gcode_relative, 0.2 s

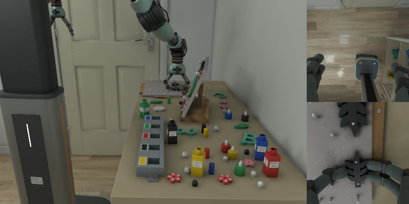R 387 -509 11, 0 1 -100, 6 -100 -1, 32, tips 0 -26 129, 12 23 130, -12 23 130. L 579 188 286, 0 0 -100, 0 -100 0, 126, tips 0 75 145, 12 -74 147, -12 -74 147. Base. Camera -967 -530 420, 94 10 -33, 10 -99 0

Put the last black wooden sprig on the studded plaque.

T1 G91 G1 X-0.1 Y0.1 Z0.7 A0.0 B0.0 C0.0 S30.2
T1 M100 (thumb) 0.0 -3.6 1.5
T1 M100 (index) 0.0 3.1 0.9
T1 M100 (middle) 0.0 3.0 0.9
